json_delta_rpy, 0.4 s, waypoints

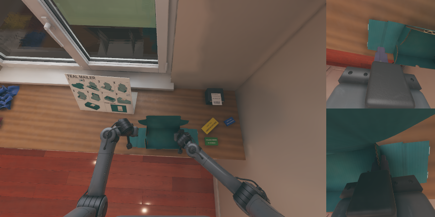R 398 -119 759, 38 1 -93, 2 -100 0, 6. L 373 193 856, 0 0 -100, -1 -100 0, 0. Base. Head 0 69. Camera 216 0 1721, 36 0 -93, 0 -100 0

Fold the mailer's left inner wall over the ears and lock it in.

{"right": {"position": {"x": -0.4, "y": 0.0, "z": -4.7}, "rotation": {"roll": 0.0, "pitch": -0.7, "yaw": 0.0}, "grip": 0.01}, "left": {"position": {"x": 0.8, "y": 63.1, "z": -60.4}, "rotation": {"roll": -0.2, "pitch": -0.8, "yaw": 0.0}, "grip": 0.01}, "base": {"forward": 0.3, "left": -0.5, "turn_left": 0.0}, "head": {"pan": 0.1, "tilt": 0.0}}
